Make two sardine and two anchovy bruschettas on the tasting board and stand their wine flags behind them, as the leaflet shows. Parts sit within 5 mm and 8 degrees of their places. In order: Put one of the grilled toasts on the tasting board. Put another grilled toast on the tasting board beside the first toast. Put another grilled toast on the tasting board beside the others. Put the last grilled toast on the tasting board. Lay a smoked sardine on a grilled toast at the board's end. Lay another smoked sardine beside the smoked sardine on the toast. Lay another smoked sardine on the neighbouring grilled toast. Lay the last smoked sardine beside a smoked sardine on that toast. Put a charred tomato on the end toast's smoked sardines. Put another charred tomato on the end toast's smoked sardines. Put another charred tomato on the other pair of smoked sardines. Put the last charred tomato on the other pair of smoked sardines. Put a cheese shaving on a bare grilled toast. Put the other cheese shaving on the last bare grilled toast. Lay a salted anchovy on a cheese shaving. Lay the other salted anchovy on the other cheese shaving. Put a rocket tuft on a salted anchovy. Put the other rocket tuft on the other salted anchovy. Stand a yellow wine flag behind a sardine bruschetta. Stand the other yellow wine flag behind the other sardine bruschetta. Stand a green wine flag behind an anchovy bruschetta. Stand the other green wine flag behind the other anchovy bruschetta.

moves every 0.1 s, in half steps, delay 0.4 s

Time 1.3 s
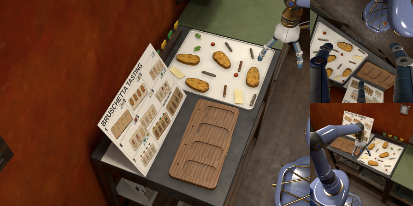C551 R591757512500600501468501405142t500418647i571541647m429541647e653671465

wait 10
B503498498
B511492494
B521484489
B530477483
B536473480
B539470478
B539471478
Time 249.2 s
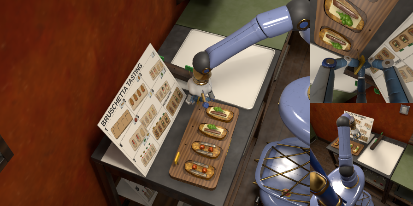C551 R509791483496599517406491534002t500486633i506503632m495503633e583692481

R472528434
R484532465
R494522489
hold
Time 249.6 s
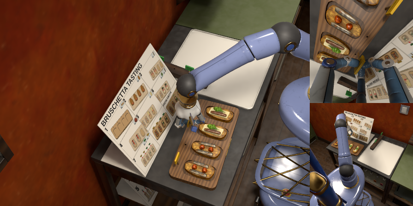C551 R499794459501599514405497533002t500486633i506503632m495503633e573706471

hold
hold
hold
R500500500
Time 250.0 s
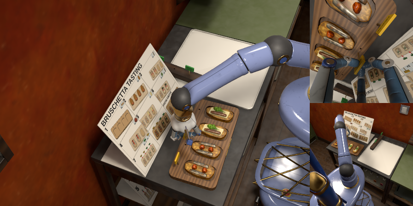C551 R497798454501599514405497532002t500486633i506503632m495503633e570711469

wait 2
R500498500495502507500
R502498501488502512500
R502496501486504513500
R502496501486504513500
R500498500492502509500
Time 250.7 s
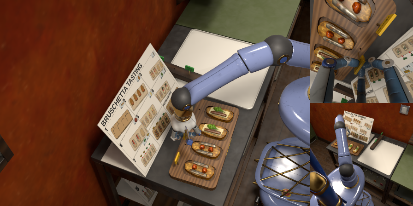C551 R496798454500599513405496532002t500486633i506503632m495503633e571710469

hold
hold
hold
hold
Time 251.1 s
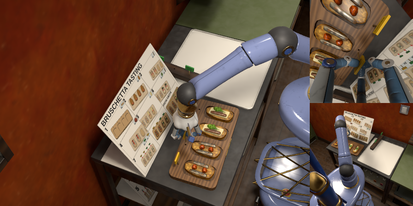C551 R496798454491600504407490535002t500486633i506503632m495503633e574703473

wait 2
R503506499498500499500
R503514499496500500500
R501516498
R500512500
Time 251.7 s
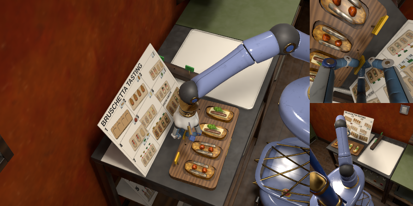C551 R496798454490599504407489535002t500486633i506503632m495503633e574703473

R500508500
R500506500
R500508500
R500510500
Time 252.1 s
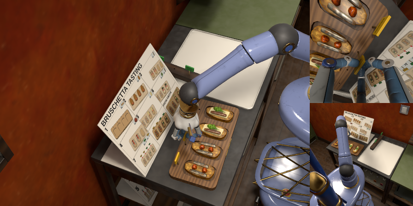C551 R497801453490599502407490535002t500486633i506503632m495503633e574704473

hold
hold
hold
hold
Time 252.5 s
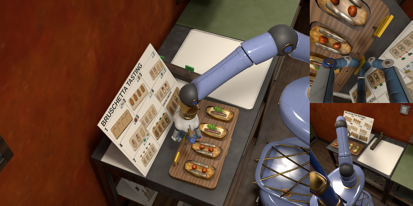C551 R496803453490599502407490535002t500486633i506503632m495503633e573705473

R500506500
R500514500
R500516500
R502510501
R502504501
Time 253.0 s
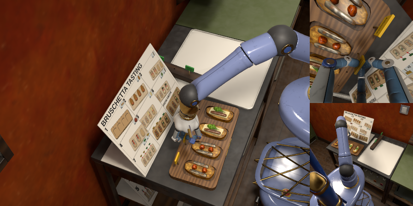C551 R496803453490599502407490535002t500486633i506503632m495503633e573705473

hold
hold
hold
hold
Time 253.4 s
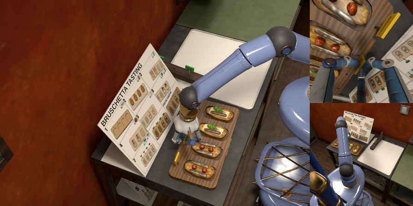C551 R497806454490599502407490535002t500486633i506503632m495503633e572706473

hold
R500500500t500506496i492496494m508495494
R500502500t500502499i498499498m503498498
Rt500499500i501500500m499500500
Rt500498500i501501500m499501500
Rt500498500i501501500m498501500
R500498500t500498500i502501500
R500488500t500494500i507504500m493504500
R500474504t500490500i512507500m488507499
R503458519500502500500t500493500
R504452541499510497500t500498500
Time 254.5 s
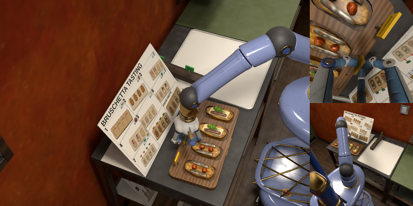C551 R497806454490599502407490535009t500483633i508505633m492505633e572706473

R508460579496530498500t500502499
R513480612496550498500t500502500
R516492626494566498500
R515498628494574498500
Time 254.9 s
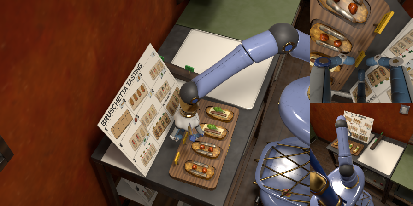C551 R497798458490600502408490538030t500475633i519511633m482511632e575702475

R514498625494578498500
R513500623495580496500
R514500621497580497500
R514500621496580498500
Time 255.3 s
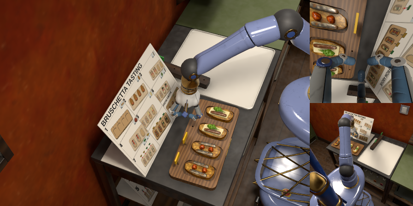C551 R500796482492600501433493574030t500477633i520512633m481511632e578696484

R514498621496580498500
R513500623496578498500
R513502618499568497500
R513500612501556498500
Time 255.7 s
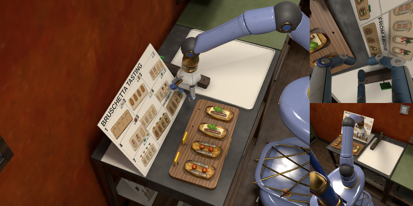C551 R504796512494600502494498600030t500477633i520512633m481511632e578696492

R511500587500540500500
R508500558500526500500
R505500530500512500500
R502500512
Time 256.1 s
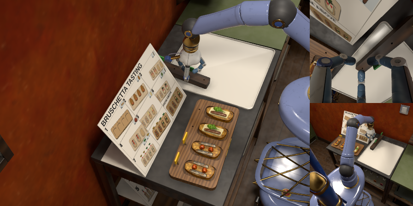C551 R507796536497600503540499592030t500477633i520512633m481511632e576699500

hold
hold
hold
hold
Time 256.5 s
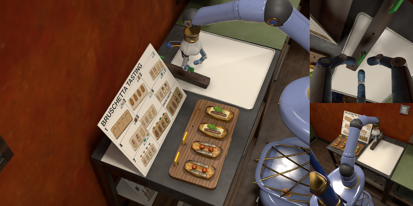C551 R508796541497600502547500588030t500477633i520512633m481511632e575701503

hold
R498518504
R500538506500502500500
R500542504
R500534500
R500518500
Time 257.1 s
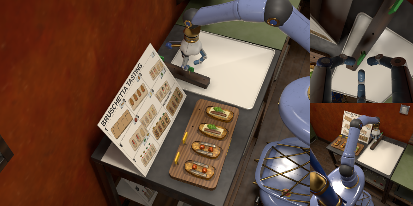C551 R508796541497600503547499588030t500477633i520512633m481511632e575701503

hold
hold
hold
Rt500506500i495497500m504498501
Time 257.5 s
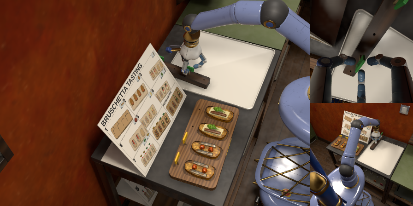C551 R508804542497600502547499588030t500477633i520512633m481511632e573704504

hold
Rm504497500
Rt500504500i495497500m505497500
Rt500504500i495497500m505497500
Rt500504500i495497500m505497500
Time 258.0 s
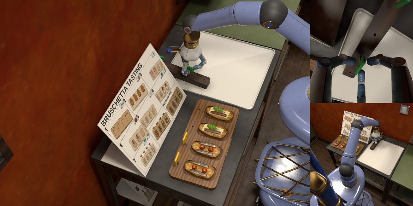C551 R508804542497600503548499588023t500481633i517510633m483510633e573704504

Rt500505499i495497499m505497499
Rt500505499i495497499m505497499
Rt500499499i500500499m503498499
Rt500501498i498498498m502498498
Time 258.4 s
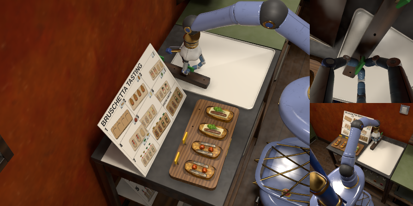C551 R508804542497600503547499588012t500486633i511507633m488507633e573704504

Rt500502498i499498498
hold
R500490500
R503474499
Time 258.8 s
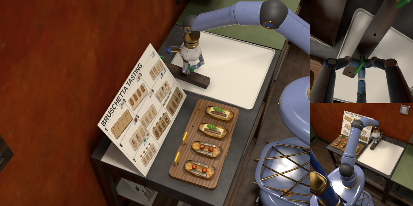C551 R508804542497600503547499588007t500486633i509506633m492506633e573704504

R503462499
R503458499
R501468498
R501482498
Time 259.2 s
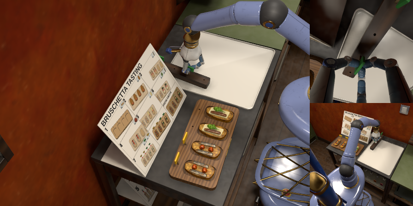C551 R508802542497600503547499588006t500487632i508506632m492505632e574703504

R500494500
hold
hold
Ri500498500m500498500
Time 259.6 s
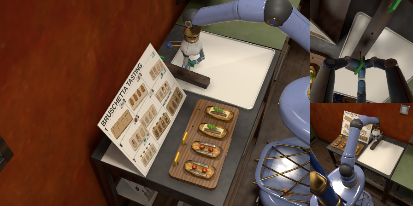C551 R508796542497600503548499588006t500487632i508506632m492505632e576701503

hold
hold
R500490485500496500500t500505497i497496497m503496497
R500480465500490500500t500508496i493494495m506494495
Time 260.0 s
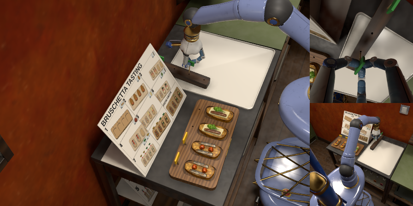C551 R508795542497600503548499588006t500487632i508506632m492505632e576701503

R498478438503472499500t500509495i491493493m508493493
R498484419503452497500
R497492403502434496500t500509494i494493494
R497496399502422496500m506492494
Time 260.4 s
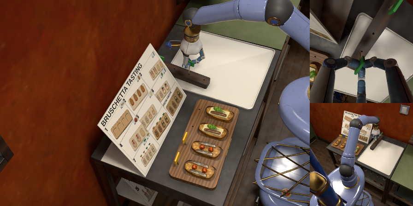C551 R508793538497600502545499590005t500487632i507505632m493505632e577699502

R497498403502416494500i495492495
R497498405502414494500
R497500405500414496500
R497500405500416496500
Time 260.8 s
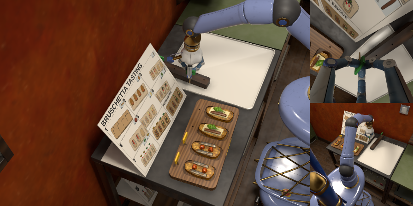C551 R507791517498600503494496600003t500488632i506505631m493505632e580695495

R497500403500416496500
R496504401500418496500
R497510403500428496500
R499518410500440496500
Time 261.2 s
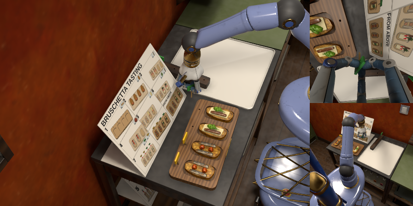C551 R506791497499600504436497577003t500487633i506505631m493505632e580694490

R499526435499464497500
R499530462498486499500i496492495m505492494
R500522485
R499508497499500502500
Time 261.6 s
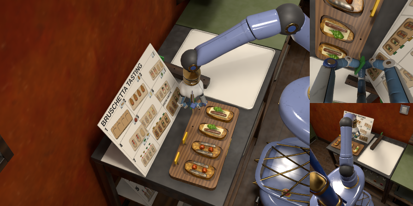C551 R506793479501600504408499540003t500487633i506505631m493505632e578696485

hold
hold
hold
Ri497492495m504492494
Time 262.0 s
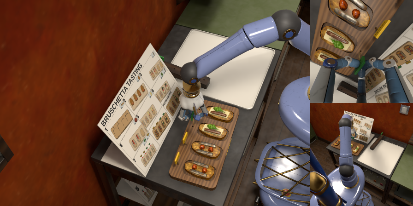C551 R505798474501600503406499534003t500487633i506505631m493505632e577698483

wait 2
R500508500501500503500
R497514501502500505500
R497514501i498491496m504491494
R499512502
R500510500
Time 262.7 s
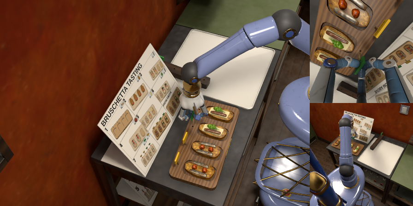C551 R505798474500600503406499534003t500487633i506505631m493505632e577698483

R500508500
R500508500
R502510501
hold
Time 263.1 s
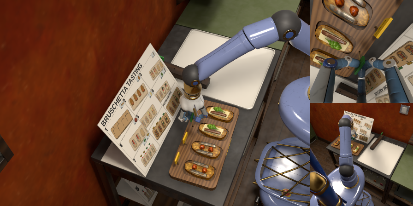C551 R505801475498600504406497534003t500487633i506505631m493505632e576699483

hold
hold
R500506500
R500514500
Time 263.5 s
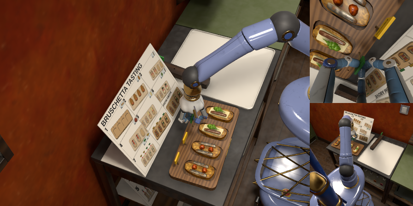C551 R505803475498600504406497534003t500487633i506505631m493505632e576699482

R500514500
R500510500
R500506500t500510493m503491495
hold
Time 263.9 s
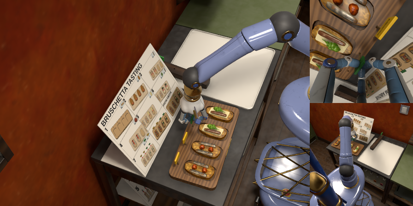C551 R505804475498600504406497534003t500487633i506505631m493505632e575700482

hold
Rt500508494i498495497m503495496
R500502500t500503498i499498499m501498499
Rt500499500i501500500m499500500
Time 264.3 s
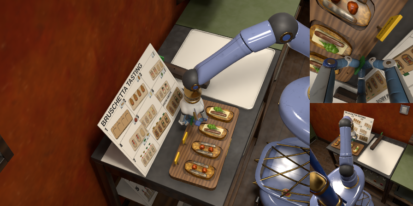C551 R505806475498600504406497534003t500487633i506505631m493505632e575701482

Rt500498500i501501500m499501500
Rt500498500i502501500m498501500
R500498500t500498500i502501500m498501500
R500488500t500494500i507503500m493504500
R501476503t500490500i511506500m489506500
R507460514t500494500i510505501
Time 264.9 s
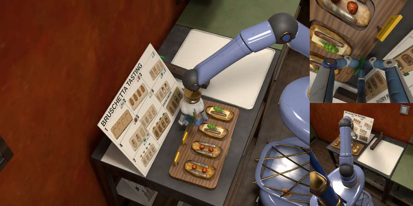C551 R505806475498600504406497534007t500485632i507506631m492506632e575701482

R516450535501500503500m494503501
R532458572501496503500
R547476605503490503500
R553490622503488503500
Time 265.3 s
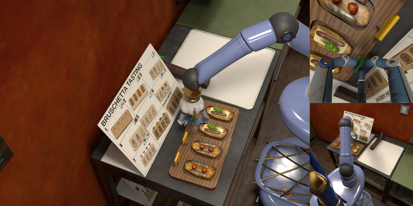C551 R505802476498600504406497534027t500477633i517510632m483511632e577698483

R553496627504486506500
R542500633506486507500
R523500636506484507500
R489498634507484505500
